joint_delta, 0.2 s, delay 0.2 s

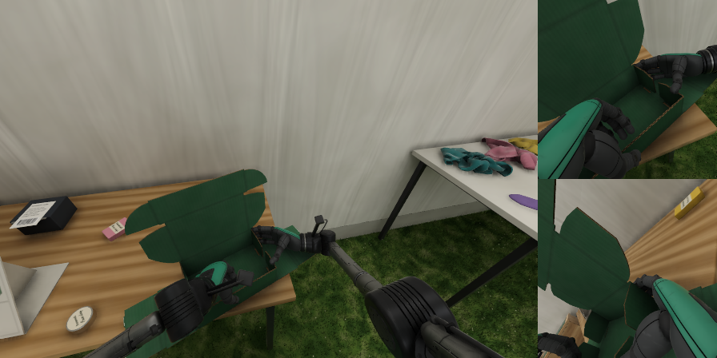R joints 38 2 -18 24 107 -79 -25, 464 18 840, -53 85 1, 84 53 -12, 96, tips 26 -25 115, 21 119 116, 4 120 117, -13 121 113, -27 111 97. L joints 6 43 -47 133 4 -76 81, 329 76 864, -2 -31 -95, -97 -22 9, 24, tips 16 -28 124, 22 -67 125, 5 -66 125, -13 -61 121, -27 -64 109. Torso joints 329. Base. Head -2 36. Camera 105 -3 1398, 78 -3 -62, -3 -100 0

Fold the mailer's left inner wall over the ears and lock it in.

R543484507399509468447500t489500500i500499501m500499500r500500500l499500500 L509500511516520477492501t499501500i499500500m499499500r501494501l500494500 B500500500
